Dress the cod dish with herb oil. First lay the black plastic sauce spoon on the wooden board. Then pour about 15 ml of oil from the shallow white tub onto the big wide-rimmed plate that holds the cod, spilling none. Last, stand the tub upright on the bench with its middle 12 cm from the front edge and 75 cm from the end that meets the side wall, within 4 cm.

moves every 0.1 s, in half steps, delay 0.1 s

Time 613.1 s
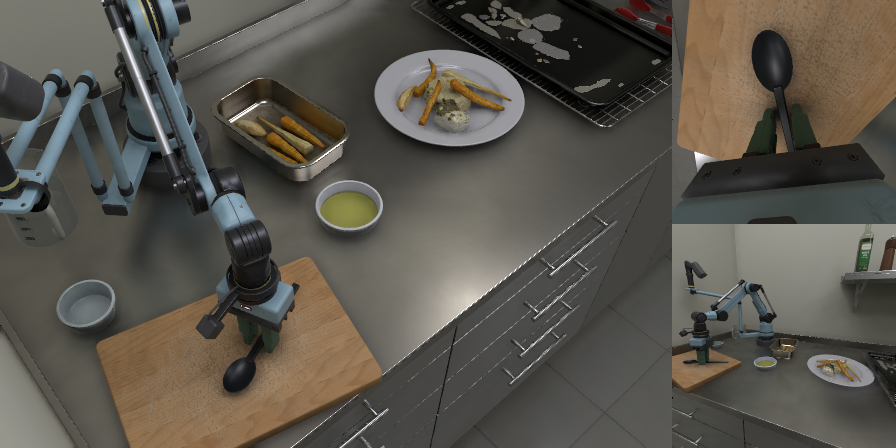C550 R473729385499600497409500541025

R517468544500476497500
R522484563502468496500
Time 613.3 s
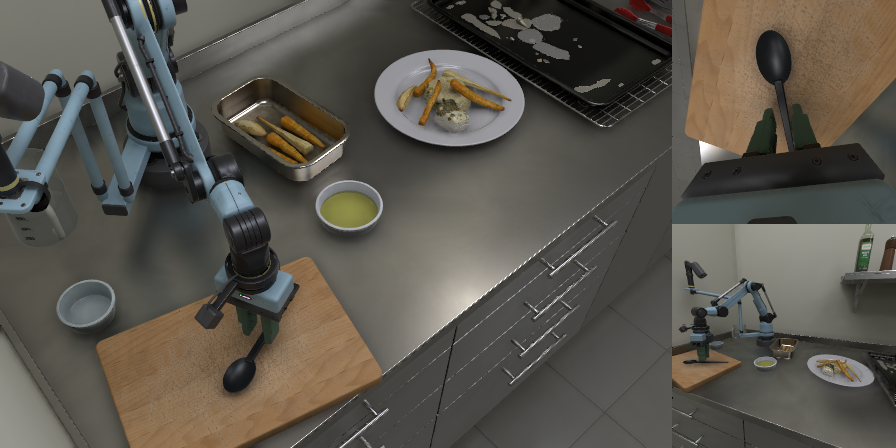C550 R474724388500600497407501536025

R524494571502464496500
R527500577503460495500
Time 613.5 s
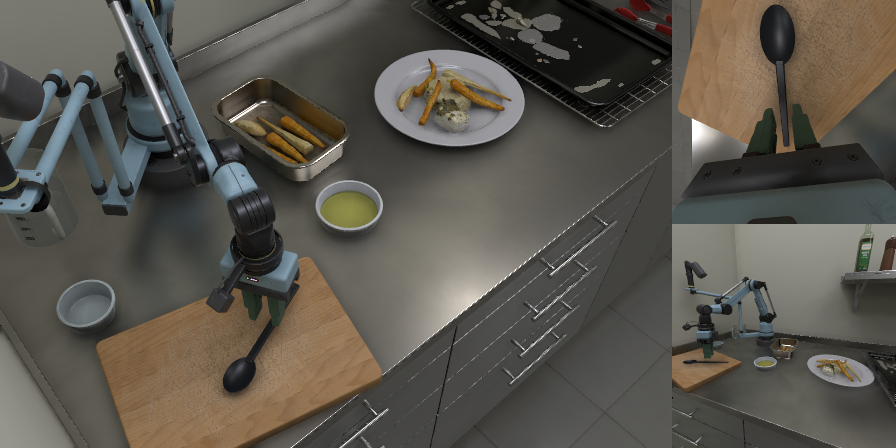C550 R476723395501600498403502524025

R527500577503460495500
R528500579503460495500
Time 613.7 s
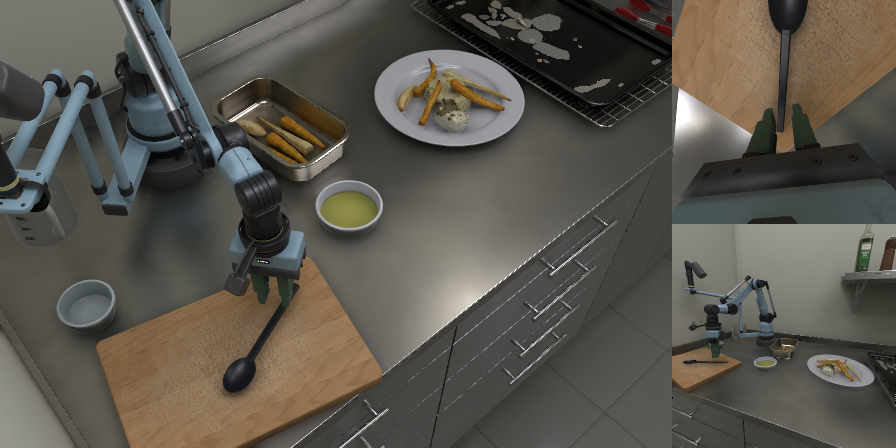C550 R479723403504600499401504510025

R528500579503460495500
R527500577503462495500
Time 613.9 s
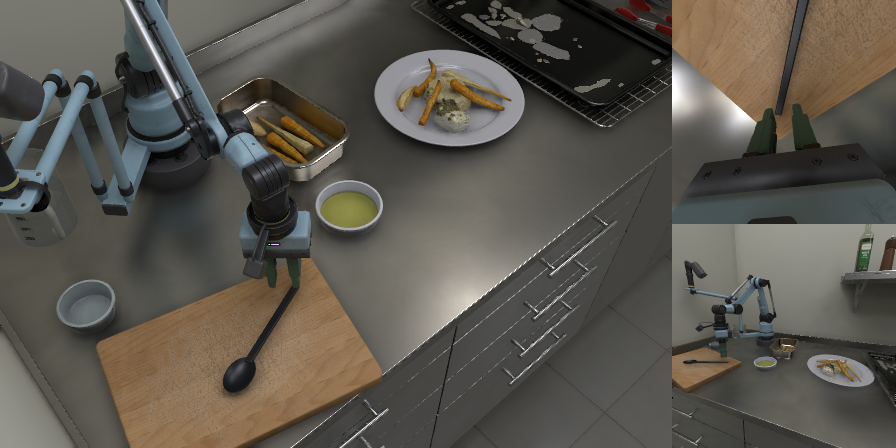C550 R482723411506600500400506496025

R527500577503462495500
R527500577503460495500
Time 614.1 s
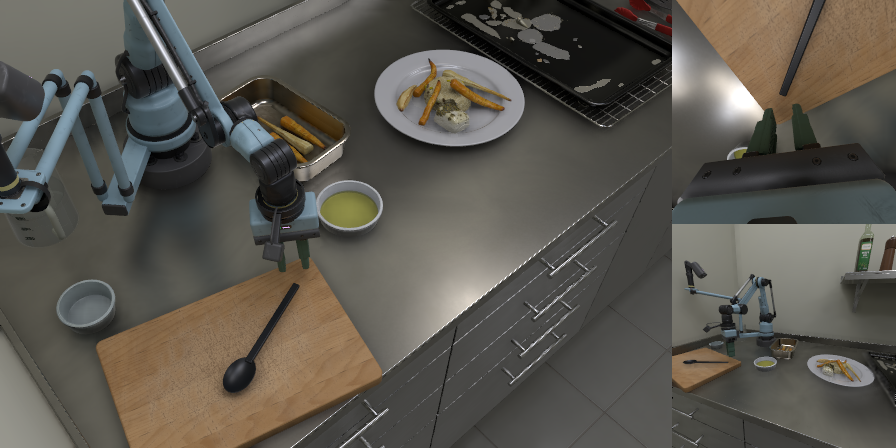C550 R485723420507600502402507482025

R527498577503460495500
R527498577503460495500
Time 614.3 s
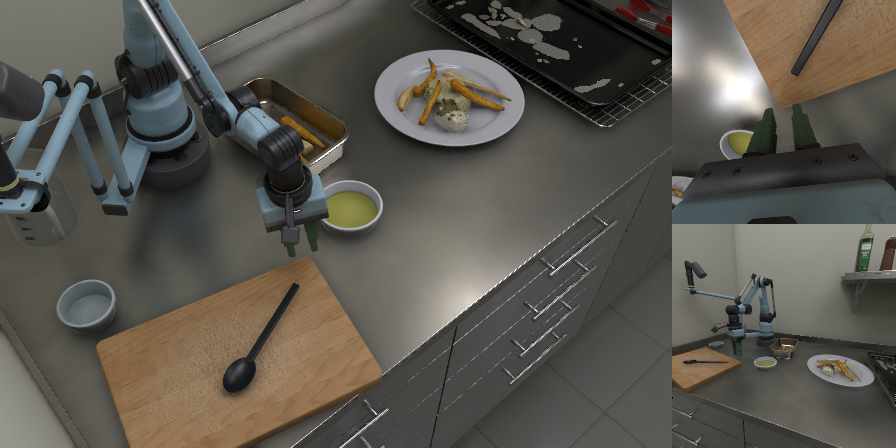C550 R488723428509600504406509468025

R527500577503462495500
R522500565502468496500
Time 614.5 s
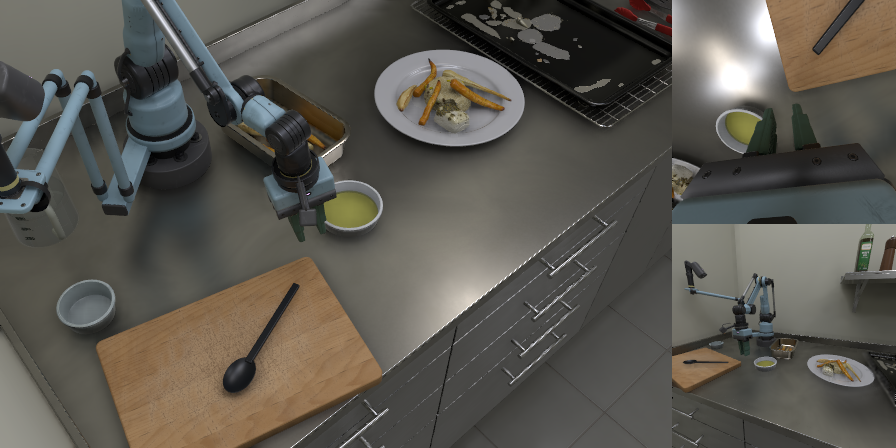C550 R491723436510599506412512455025

R517500551502474496500
R509500529
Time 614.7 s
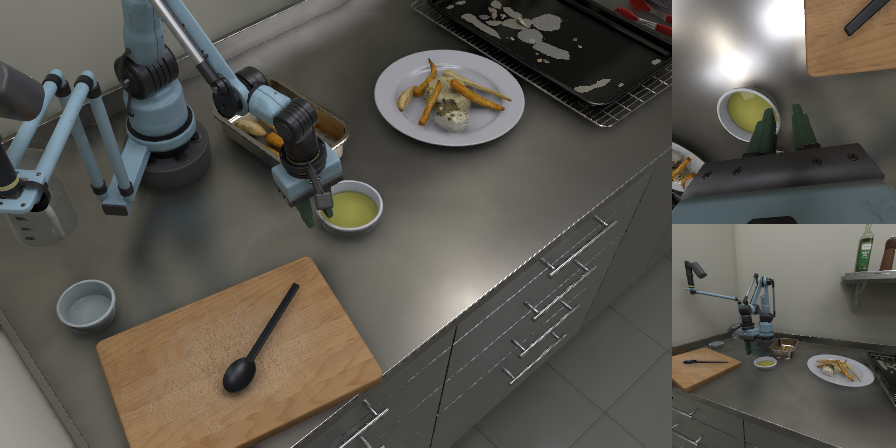C550 R493723441510599507416513447025

hold
R500500500500500500500
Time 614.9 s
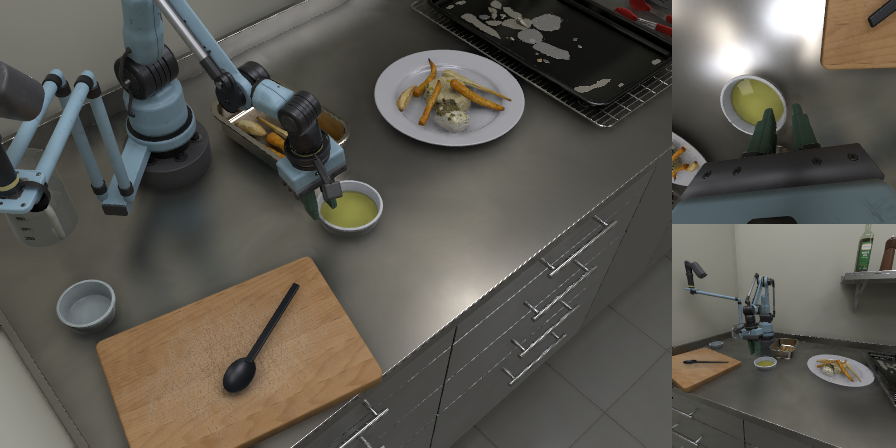C550 R494723445511599508420514442025

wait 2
R503514500
R504528502
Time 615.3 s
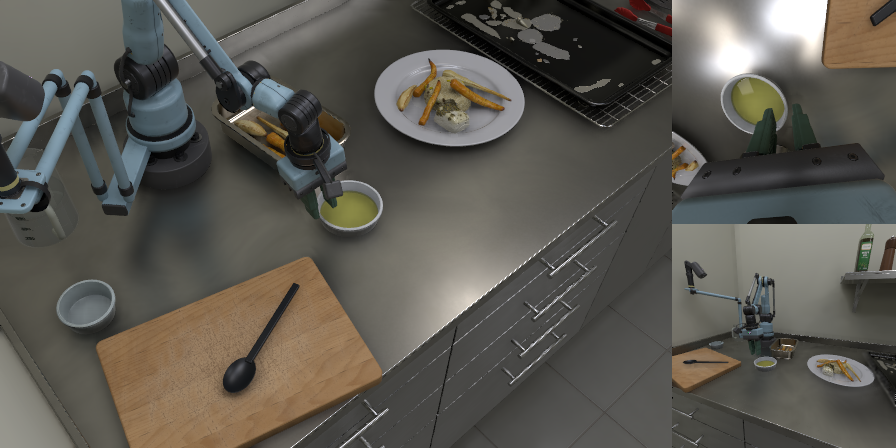C550 R494723445511599508420514442025

R504536505
R504538505
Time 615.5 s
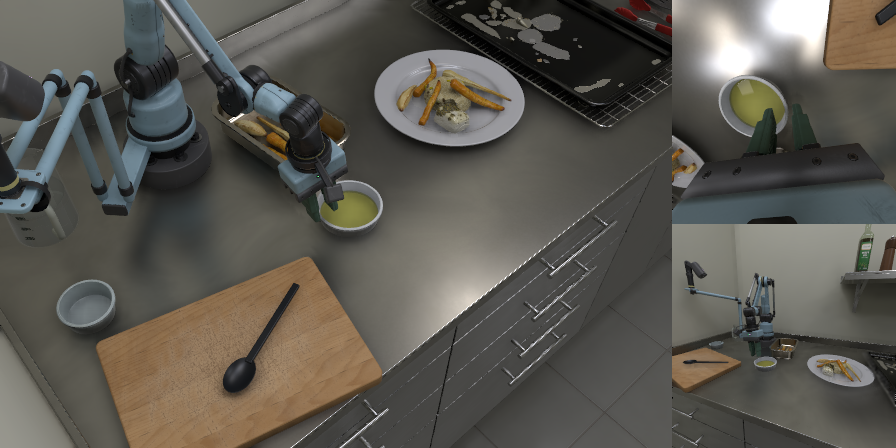C550 R494727445511599508420514442025

R503534503
R501526502
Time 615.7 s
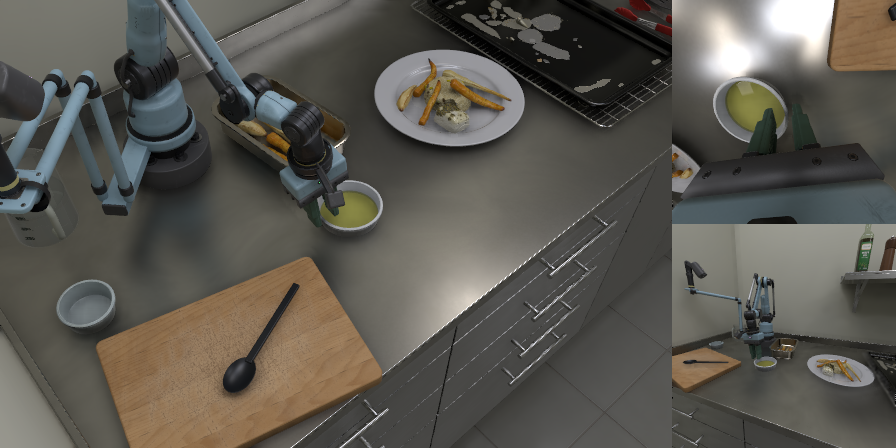C550 R495731445511599508420514442025

R500514500
hold
